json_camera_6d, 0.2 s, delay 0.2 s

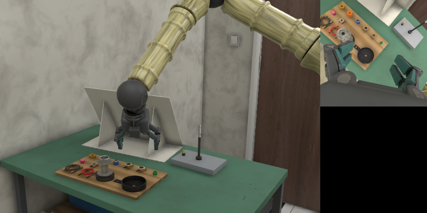R -70 120 1199, 4 66 75, 100 1 -6, 104. Base. Camera 614, 0 -96 -27
{"arm": {"position": [-0.070, 0.120, 1.199], "rotation": [0.049, -0.747, 0.663, 0.998, 0.013, -0.060], "gripper": 0.104}, "base": [0.000, 0.000, 0.000]}

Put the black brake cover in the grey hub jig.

{"arm": {"position": [-0.084, 0.142, 1.231], "rotation": [-0.013, -0.765, 0.644, 1.000, -0.002, 0.017], "gripper": 0.104}, "base": [0.000, 0.000, 0.000]}
